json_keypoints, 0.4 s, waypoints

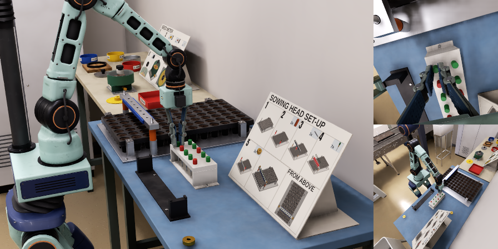R 414 10 971, 0 0 -100, 100 1 0, 13. Base. Camera -147 -1669 1656, 31 89 -34, 94 -35 -4
{"arm": {"points": [414.6, 9.5, 1091.3, 398.0, 9.5, 971.3, 430.9, 9.8, 971.3]}, "base": [0.0, 0.0, 0.000]}

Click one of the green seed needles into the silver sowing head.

{"arm": {"points": [413.8, 13.8, 1158.0, 403.6, 13.9, 1038.0, 423.8, 14.0, 1038.0]}, "base": [-0.1, -0.1, 0.000]}
